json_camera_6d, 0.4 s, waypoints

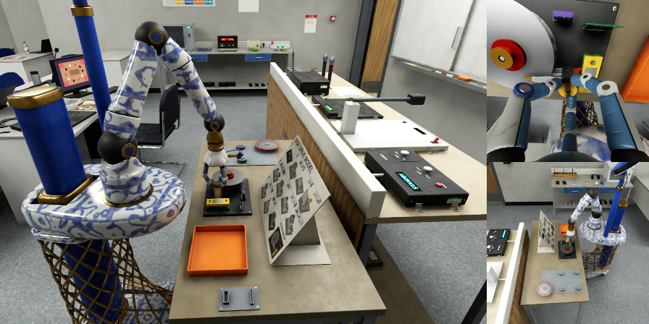R -101 81 1140, 1 88 48, -40 44 -81, 22, tips 0 -19 146, 19 3 146, -13 15 146. Base. Camera 1512, 0 -88 -47
{"arm": {"position": [-0.101, 0.081, 1.140], "rotation": [0.918, 0.183, -0.352, -0.397, 0.439, -0.806], "gripper": 0.022, "thumb": [0.000, -0.019, 0.146], "index": [0.019, 0.003, 0.146], "middle": [-0.013, 0.015, 0.146]}, "base": [0.000, 0.000, 0.000]}

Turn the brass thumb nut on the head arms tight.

{"arm": {"position": [-0.102, 0.081, 1.139], "rotation": [0.736, 0.316, -0.598, -0.677, 0.347, -0.649], "gripper": 0.007, "thumb": [0.001, -0.003, 0.138], "index": [-0.012, 0.007, 0.132], "middle": [0.000, -0.014, 0.132]}, "base": [0.000, 0.000, 0.000]}
